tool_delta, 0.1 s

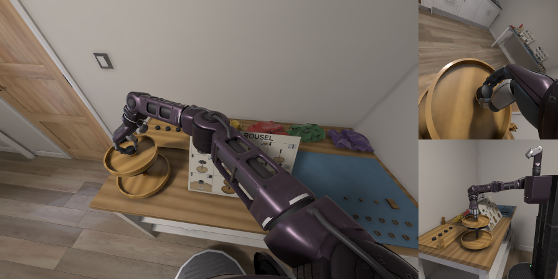R -306 414 349, 0 100 0, -94 0 -35, 26, tips 12 20 104, 20 58 105, 5 59 105, -8 34 53, -18 33 48. Base. Head -16 46. Camera 630, 0 72 70, 100 0 0

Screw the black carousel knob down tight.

R500501500500500516485t504528489i498484495m500484494r500500498l500500498 E499500
